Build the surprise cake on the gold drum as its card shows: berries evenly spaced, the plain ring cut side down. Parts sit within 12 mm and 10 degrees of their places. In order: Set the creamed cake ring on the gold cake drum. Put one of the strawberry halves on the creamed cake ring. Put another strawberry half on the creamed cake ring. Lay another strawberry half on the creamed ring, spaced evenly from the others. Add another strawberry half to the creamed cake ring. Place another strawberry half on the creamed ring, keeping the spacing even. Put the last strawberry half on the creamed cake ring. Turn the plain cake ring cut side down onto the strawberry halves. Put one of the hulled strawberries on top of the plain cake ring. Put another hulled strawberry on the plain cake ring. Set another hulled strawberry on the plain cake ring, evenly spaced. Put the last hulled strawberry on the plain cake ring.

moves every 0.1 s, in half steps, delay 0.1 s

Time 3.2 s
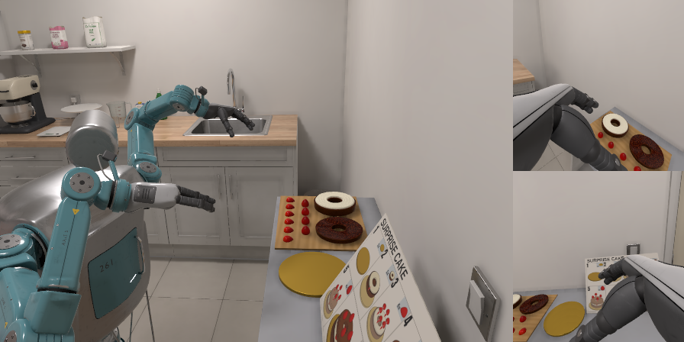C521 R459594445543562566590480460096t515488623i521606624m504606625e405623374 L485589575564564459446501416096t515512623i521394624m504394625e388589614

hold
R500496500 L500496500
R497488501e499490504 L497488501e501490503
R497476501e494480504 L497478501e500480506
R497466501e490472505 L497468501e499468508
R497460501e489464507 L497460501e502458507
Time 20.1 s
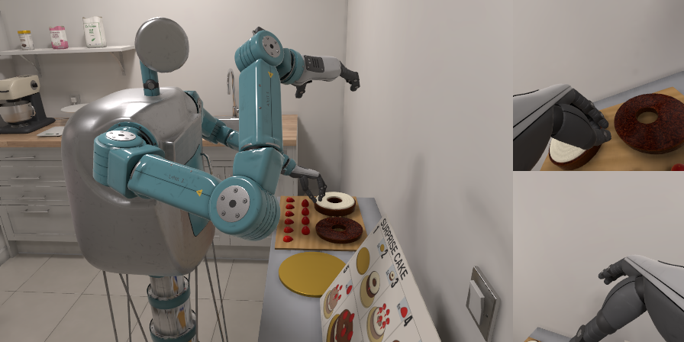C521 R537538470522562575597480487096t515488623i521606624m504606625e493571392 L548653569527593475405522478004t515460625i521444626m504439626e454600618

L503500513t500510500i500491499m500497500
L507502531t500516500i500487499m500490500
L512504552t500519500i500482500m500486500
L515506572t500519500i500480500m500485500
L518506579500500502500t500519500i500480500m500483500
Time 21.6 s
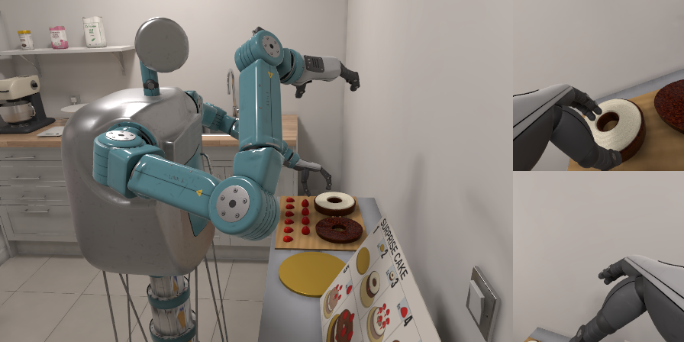C521 R537538470522562575597480487096t515488623i521606624m504606625e493571392 L554659594526593475405521478065t515493624i521413626m504413626e455591622

L508562492502500500500
L508550494
L505534495
L500520498
hold
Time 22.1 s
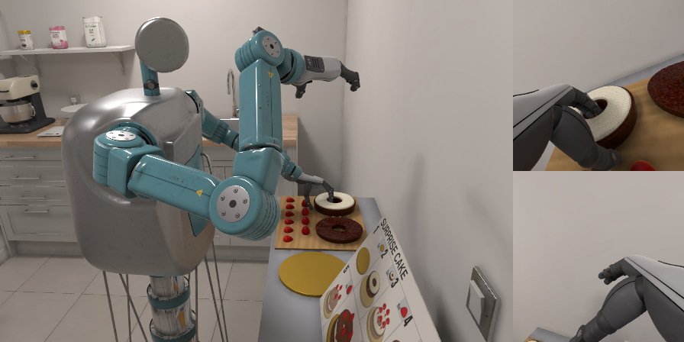C521 R537538470522562575597480487096t515488623i521606624m504606625e493571392 L556670592526593476405521478066t515493624i521413626m504412626e457600617

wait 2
Lt500494501i500504500m500500499
Lt500494500
Li500499500
Lt500496500i500498500
Lt500496500m500500501
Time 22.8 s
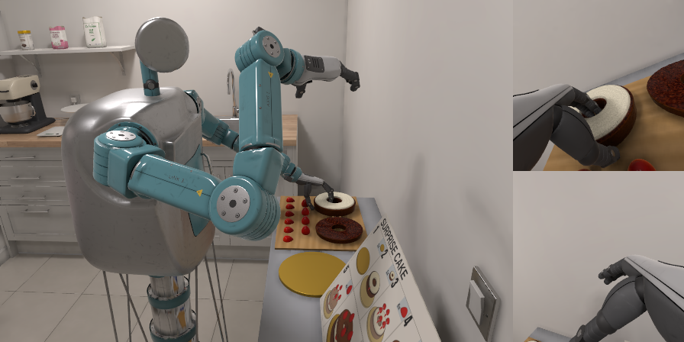C521 R537538470522562575597480487096t515488623i521606624m504606625e493571392 L556670592526593476405521478060t515487624i521413626m504412625e457600617

hold
Lt500497500
Lt500497500
hold
Lt499497500
hold
Lt500498500
Lt500497500
Lt500498500i500502500m500502500
Lt501493499i500506500m500503499
Lt501489498i500508500m500505499
hold
Lt501488498i500508500m500505500
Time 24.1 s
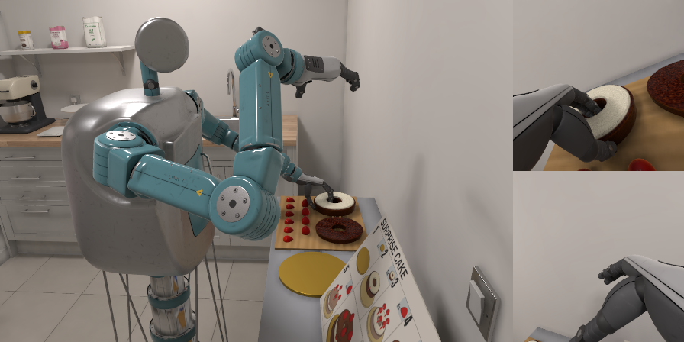C521 R537538470522562575597480487096t515488623i521606624m504606625e493571392 L556670592526593476405521478048t515478624i521416626m504414625e457600617

Lm500505500
Lm500505500
Lm500505499
L500498500
L500496500t500488497i500508499
L500492500
L500486500
L500480500
L502474500
L502470500
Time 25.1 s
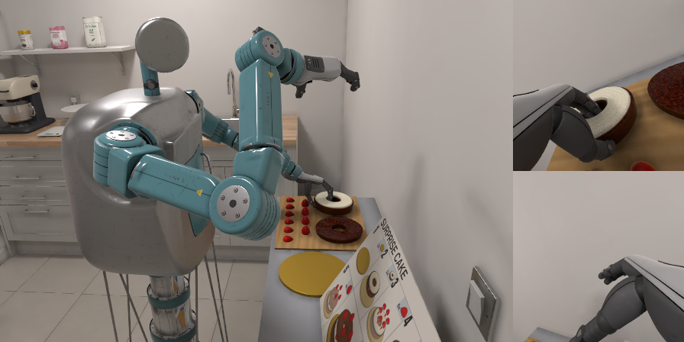C521 R537538470522562575597480487096t515488623i521606624m504606625e493571392 L556668592526594476405520478046t515477624i521417625m504415625e457599618

L500476500
hold
hold
hold
L500474498
